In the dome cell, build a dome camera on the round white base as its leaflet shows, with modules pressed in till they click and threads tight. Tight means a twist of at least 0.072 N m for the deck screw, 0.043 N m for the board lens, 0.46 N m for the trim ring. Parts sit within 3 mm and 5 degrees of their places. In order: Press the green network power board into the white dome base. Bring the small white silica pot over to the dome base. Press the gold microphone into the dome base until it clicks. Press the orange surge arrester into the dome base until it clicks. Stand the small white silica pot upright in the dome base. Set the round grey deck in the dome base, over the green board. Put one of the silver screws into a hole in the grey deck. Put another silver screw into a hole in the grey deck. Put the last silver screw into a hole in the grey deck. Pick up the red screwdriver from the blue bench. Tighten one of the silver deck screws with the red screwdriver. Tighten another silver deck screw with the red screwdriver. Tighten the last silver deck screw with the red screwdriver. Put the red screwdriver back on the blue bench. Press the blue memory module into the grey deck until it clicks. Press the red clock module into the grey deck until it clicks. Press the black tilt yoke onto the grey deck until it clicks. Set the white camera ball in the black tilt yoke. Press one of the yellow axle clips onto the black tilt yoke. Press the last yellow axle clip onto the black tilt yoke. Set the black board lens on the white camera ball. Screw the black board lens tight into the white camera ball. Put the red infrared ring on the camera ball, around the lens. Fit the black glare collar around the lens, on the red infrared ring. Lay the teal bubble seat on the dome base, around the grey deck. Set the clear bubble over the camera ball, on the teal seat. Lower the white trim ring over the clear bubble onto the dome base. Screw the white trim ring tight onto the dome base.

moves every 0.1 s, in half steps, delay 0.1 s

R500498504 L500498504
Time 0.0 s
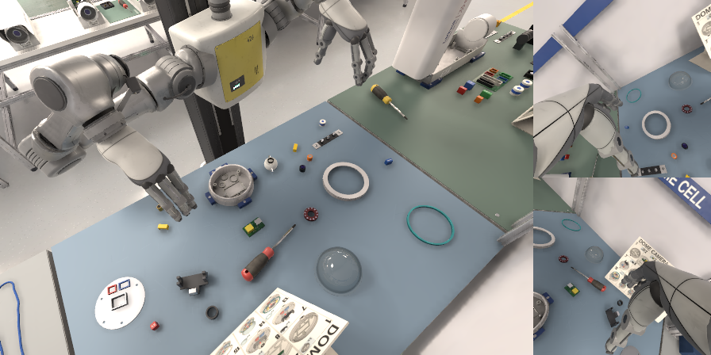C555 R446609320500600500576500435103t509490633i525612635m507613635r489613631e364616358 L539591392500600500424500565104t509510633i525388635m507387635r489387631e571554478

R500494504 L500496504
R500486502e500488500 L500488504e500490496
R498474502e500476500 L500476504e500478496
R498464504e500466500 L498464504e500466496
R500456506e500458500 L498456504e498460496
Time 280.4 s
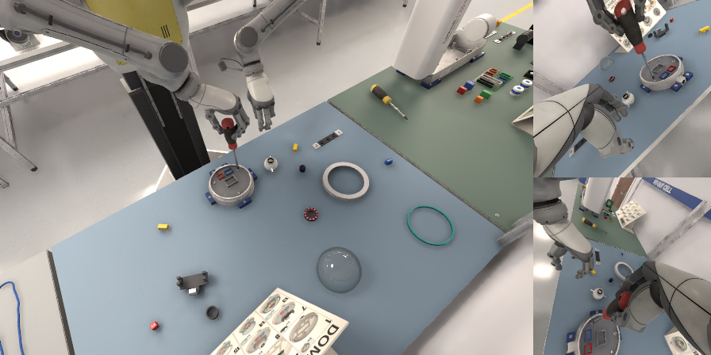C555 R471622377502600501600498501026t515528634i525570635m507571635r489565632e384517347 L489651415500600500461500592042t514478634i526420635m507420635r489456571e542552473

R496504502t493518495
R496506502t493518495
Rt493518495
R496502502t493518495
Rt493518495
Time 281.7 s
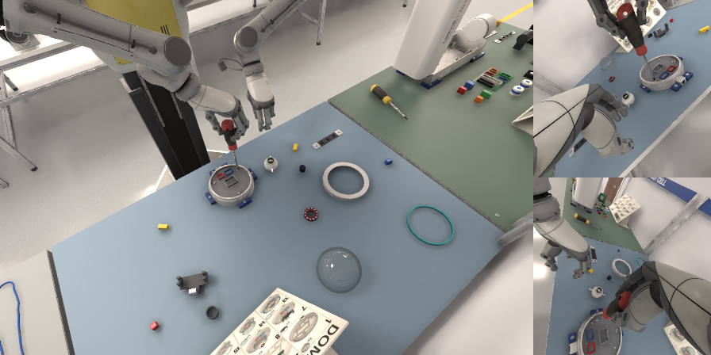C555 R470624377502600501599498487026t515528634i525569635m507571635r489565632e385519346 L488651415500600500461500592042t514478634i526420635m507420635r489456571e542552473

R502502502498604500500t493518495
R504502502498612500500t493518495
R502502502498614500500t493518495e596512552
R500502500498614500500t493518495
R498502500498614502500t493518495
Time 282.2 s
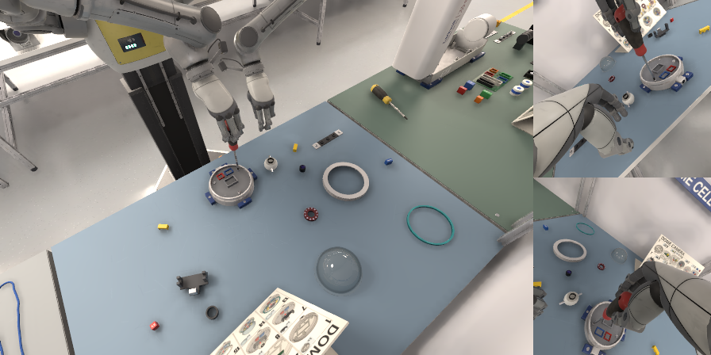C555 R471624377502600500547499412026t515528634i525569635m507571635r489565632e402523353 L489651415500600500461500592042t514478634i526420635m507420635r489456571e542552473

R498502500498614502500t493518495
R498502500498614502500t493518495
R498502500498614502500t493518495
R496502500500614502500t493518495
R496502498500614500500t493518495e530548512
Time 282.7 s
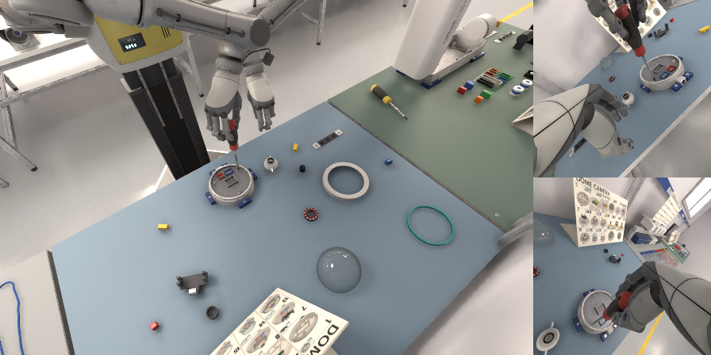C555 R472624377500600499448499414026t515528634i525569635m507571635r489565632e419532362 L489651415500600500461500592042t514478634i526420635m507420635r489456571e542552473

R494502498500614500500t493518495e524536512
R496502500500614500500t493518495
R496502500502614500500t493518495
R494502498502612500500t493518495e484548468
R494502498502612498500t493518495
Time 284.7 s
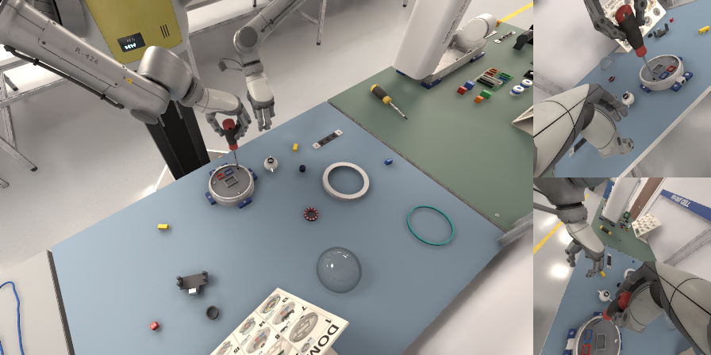C555 R471624378501600502599498514026t515528633i525569635m507571635r489565632e387515349 L488651415500600500461500592042t514478634i526420635m507420635r489456571e542552473

Rt493518495
R494502496498504498500t493518495
Rt493518495
R498500502t493518495
Rt493518495
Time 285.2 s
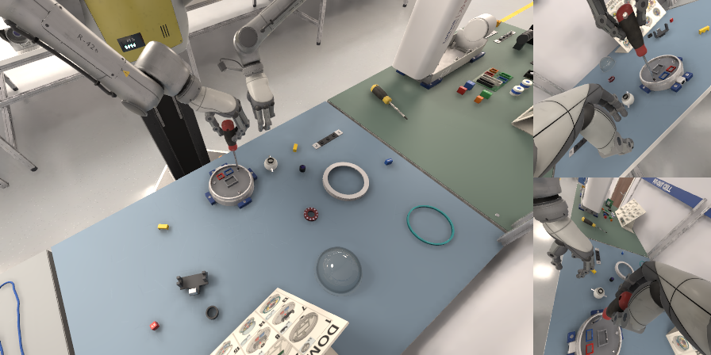C555 R470624377502600501600498500026t515528633i525569635m507571635r489565632e392508356 L488651415500600500461500592042t514478634i526420635m507420635r489456571e542552473

Rt493518495
Rt493518495
Rt493518495
Rt493518495
Rt493518495
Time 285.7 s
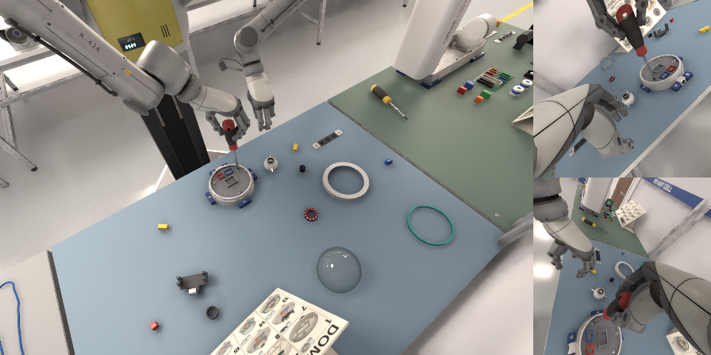C555 R471624377502600501600498500026t515528633i525569635m507571635r489565632e392507357 L488651415500600500461500592042t514478634i526420635m507420635r489456571e542552473

R498498500t493518495
R498494500t493518495
R498490500t493518495e492504494
R496486502500496500500t493518495e486504490
R496484504500474500500t493518495e468528464
R496486502500448500500t493518495
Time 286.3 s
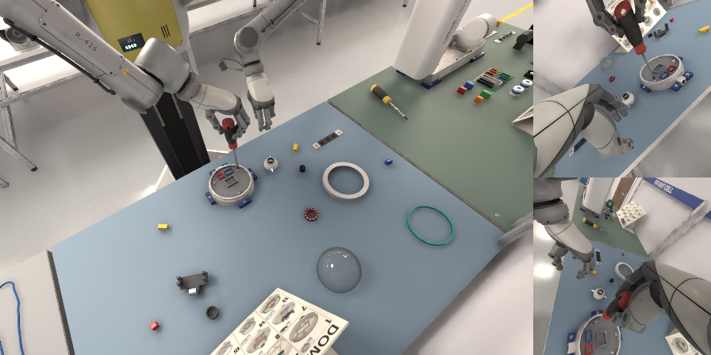C555 R471622378502600501600498503026t515528633i525569635m507571635r489565632e391507356 L489651415500600500461500592042t514478634i526420635m507420635r489456571e542552473

R496492498500420500500t493518495
R494496494500398500500t493518495
R494498490500388500500t493518495
R496498492502386500500t493518495
R500498500502386500500t493518495
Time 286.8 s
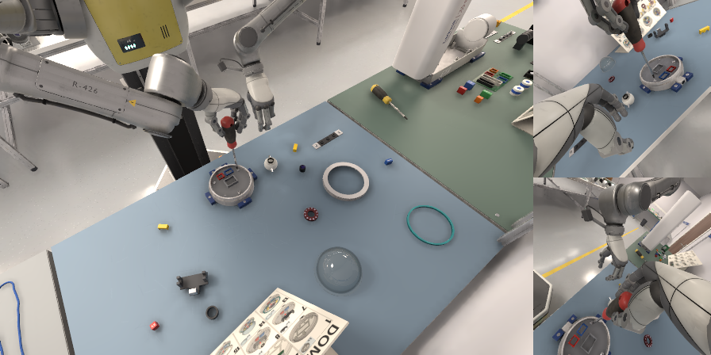C555 R470621377501600500565499576026t515528633i525569635m507571635r489565632e380532338 L488651415500600500461500592042t514478634i526420635m507420635r489456571e542552473

R500498502502386500500t493518495
R500498502500386502500t493518495
R500498500500386502500t493518495
R500498500498386502500t493518495
R500500500498388502500t493518495e602498568
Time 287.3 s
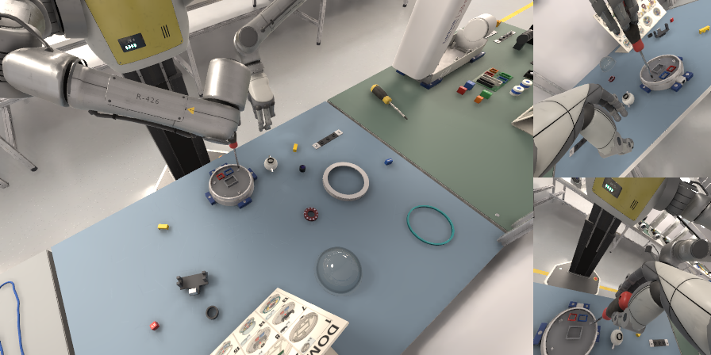C555 R470621376501600502459499591026t515528633i525569635m507571635r489565632e403548345 L489651415500600500461500592042t514478634i526420635m507420635r489456571e542552473

R500498502498386502500t493518495
R500496502496386502500t493518495
R500496502496386502500t493518495
R498498502496386502500t493518495e550466560
R498498502496386502500t493518495
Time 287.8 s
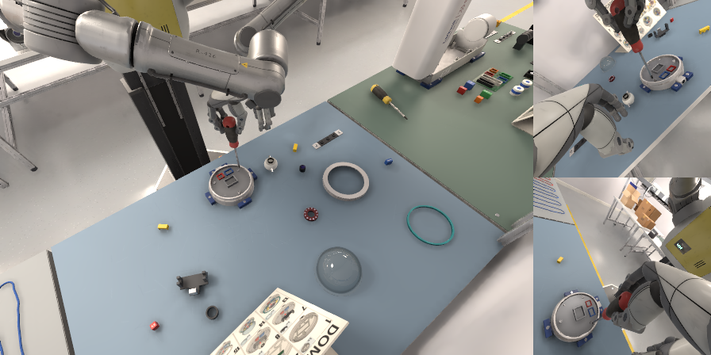C555 R471621376500600501402500522026t515528633i525569635m507571635r489565632e418544357 L489651415500600500461500592042t514478634i526420635m507420635r489456571e542552473

R498496502496386502500t493518495
R498496502498386500500t493518495
R498496502498386500500t493518495
R498496502498386500500t493518495
R498496504498386500500t493518495
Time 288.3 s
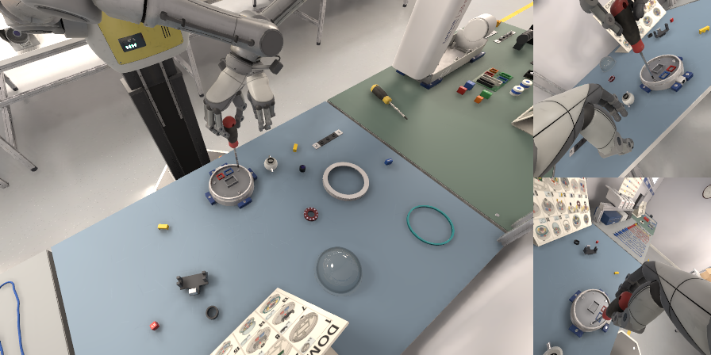C555 R471621377500600500431500427026t515528633i525569635m507571635r489565632e422532365 L489651415500600500461500592042t514478634i526420635m507420635r489456571e542552473

R496496504498386500500t493518495
R496496504498386500500t493518495
R496496502498386498500t493518495
R496498502500386498500t493518495
R494498502500386500500t493518495
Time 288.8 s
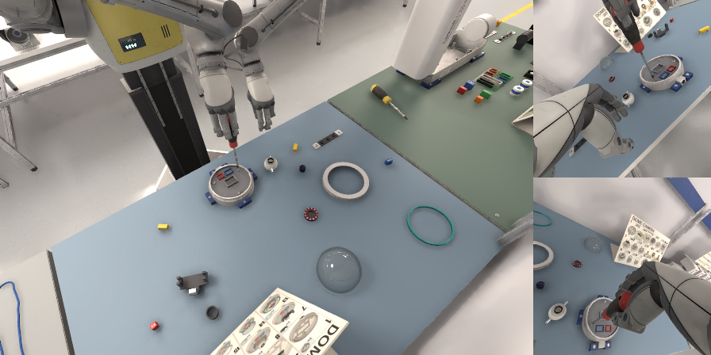C555 R472621377501600499528498404026t515528633i525569635m507571635r489565632e411521361 L489651415500600500461500592042t514478634i526420635m507420635r489456571e542552473

R494498504500386500500t493518495
R494500502502386498500t493518495e408504444
R492502502502388498500t493518495
R492502502502404498500t493518495
R494500500502424498500t493518495
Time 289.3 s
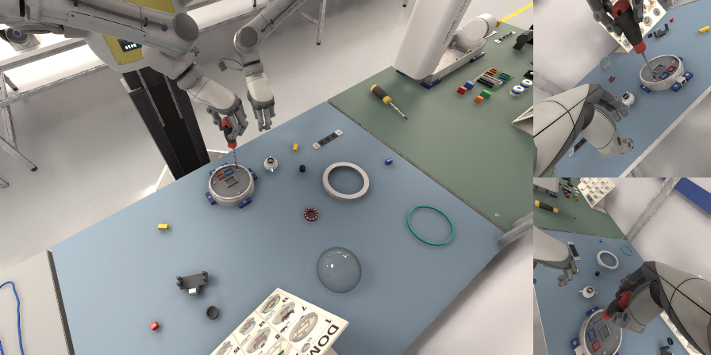C555 R471622378501600499596499473026t515528633i525569635m507571635r489565632e389519348 L488651415500600500461500592042t514478634i526420635m507420635r489456571e542552473

R498496498502454498500t493518495
Rt493518495
Rt493518495
R498500502502500498500t493518495
Rt493518495
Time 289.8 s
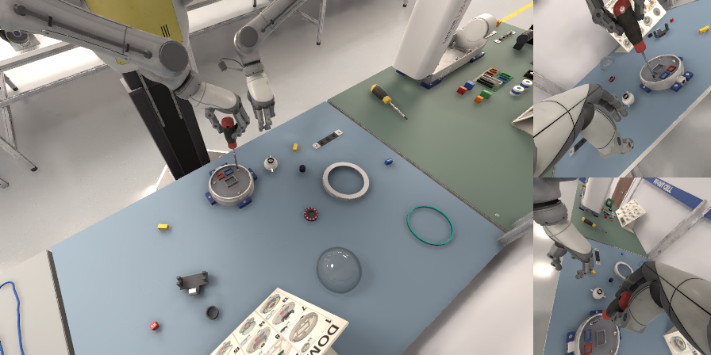C555 R471622377501600500600499500026t515528633i525569635m507571635r489565632e384518346 L489651415500600500461500592042t514478634i526420635m507420635r489456571e542552473

Rt493518495
R496498502t493518495
Rt493518495
Rt493518495
Rt493518496
Rt493518496
Rt493518495
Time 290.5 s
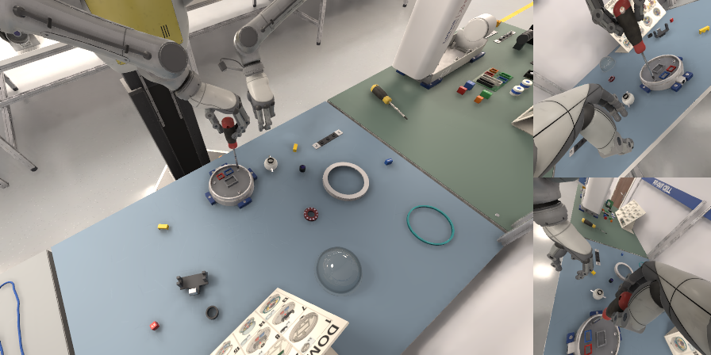C555 R471622377502600501600498500026t515528634i525569635m507571635r489565632e384518346 L488651415500600500461500592042t514478634i526420635m507420635r489456571e542552473

R496500502t493518495
R496502500t493518495
R496504500t493518495
Rt493518495
R496502502t493518495
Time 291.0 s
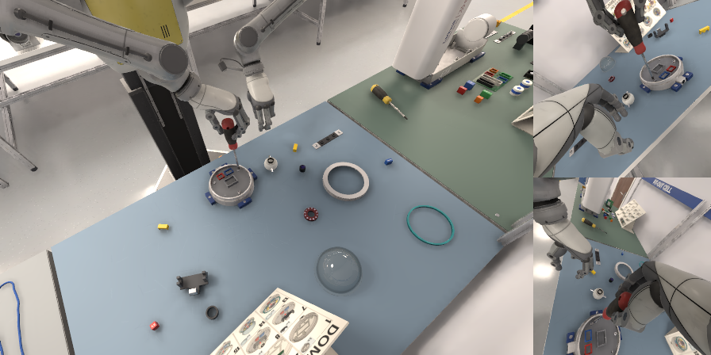C555 R471623377502600501600498500026t515528634i525569635m507571635r489565632e384519345 L488651415500600500461500592042t514478634i526420635m507420635r489456571e542552473

R496504502t493518495
R496506502t493518495
R496504502t493518495
R496504502t493518495
Rt493518495
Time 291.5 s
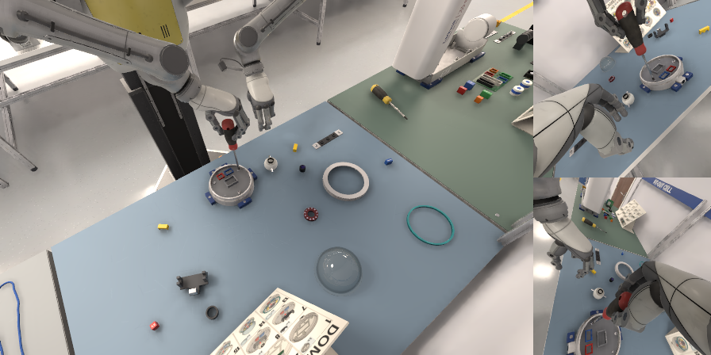C555 R471623377502600501600498500026t515528634i525569635m507571635r489565632e384520345 L488651415500600500461500592042t514478634i526420635m507420635r489456571e542552473

Rt493518495
Rt493518495
Rt493518495
Rt493518495
Rt493518495
R496500500t493518495
R496498500t493518495
R496496502t493518495
R496492502t493518495
Rt493518495
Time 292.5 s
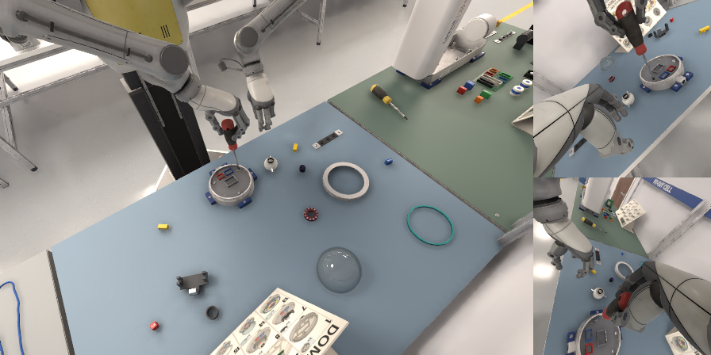C555 R471623377502600501600498500026t515528634i525569635m507571635r489565632e384519345 L489651415500600500461500592042t514478634i526420635m507420635r489456571e542552473

Rt493518495
R498500502500500502500t493518495
R498502502t493518495
R498502502t493518495
R496504502t493518495
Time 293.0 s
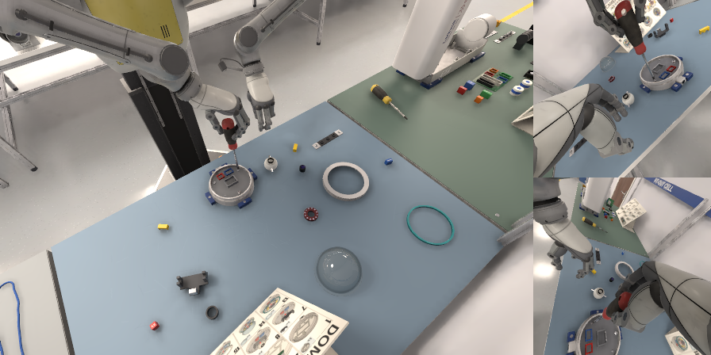C555 R471623377501600501600499500026t515528634i525569635m507571635r489565632e384519346 L489651415500600500461500592042t514478634i526420635m507420635r489456571e542552473

R496504502t493518495
R496504502t493518495
R496502502t493518495
Rt493518495
Rt493518495i499490498
Rt493518495
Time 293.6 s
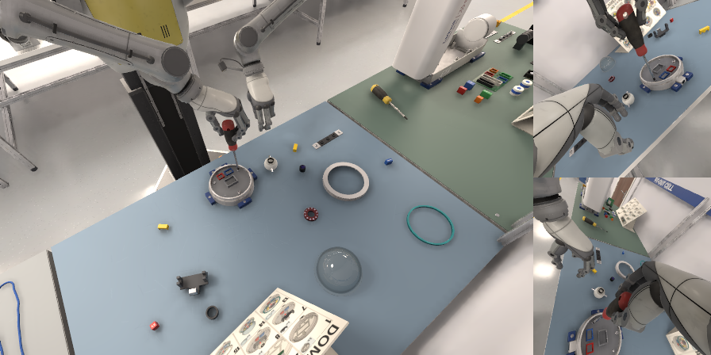C555 R471624377501600501600499500026t515528634i525569635m507571635r489565632e385520345 L488651415500600500461500592042t514478634i526420635m507420635r489456571e542552473

Rt493518495
Rt493518495i498490497
Rt493518495
Rt493518495
Rt493519494
R494502500t493519494
Rt493518495
R496500502t493518495
Rt493518495
Rt493518495
R496502502498510500500t493518495
R496504502500534500500t493518495
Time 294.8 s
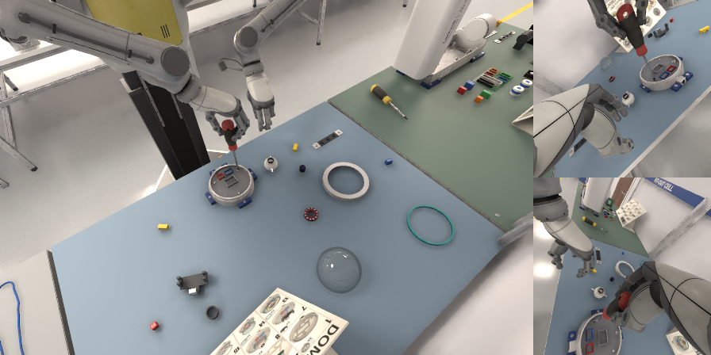C555 R470624377501600501600499500026t515528634i525569636m507571635r489565632e384520345 L489651415500600500461500592042t514478634i526420635m507420635r489456571e542552473

R498506502500562500500t493518495
R500504502500586500500t493518495e550518514
R502504502498602500500t493518494
R502504502498610500500t493518494
R500502502498610500500t493519495e592512550
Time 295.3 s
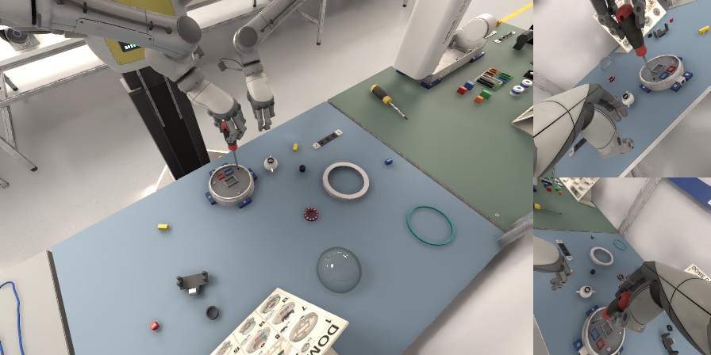C555 R471624377502600501583499444026t515528634i525569635m507571635r489565632e393522348 L488651415500600500461500592042t514478634i526420635m507420635r489456571e542552473

R500502500498608502500t493518495
R498502500498602502500t493518495
R498502502498586502500t493519495
R496502502498562502500t493519495
R496502500500532502500t493519495
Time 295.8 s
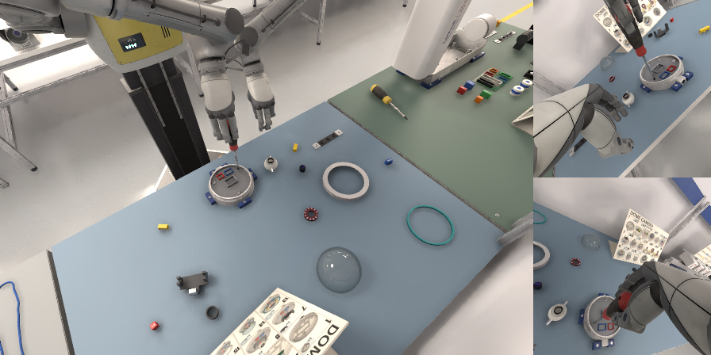C555 R472624377501600499506499400026t515528634i525569635m507571635r489565632e412527359 L489651415500600500461500592042t514478634i526420635m507420635r489456571e542552473

R496502500500512500500t493519495
Rt493519495
R496502502t493518495
R496502502500516500500t493518495
R498502500500554500500t493519495
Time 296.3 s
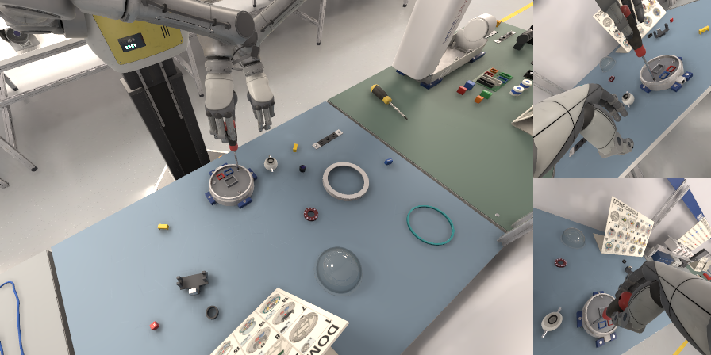C555 R471624377501600499491499400026t515528634i525569635m507571635r489565632e415528360 L488651415500600500461500592042t514478634i526420635m507420635r489456571e542552473

R498502500500572500500t493519495
R498502500500548502500t493519495
Rt493518495
Rt493518495
Rt493519495
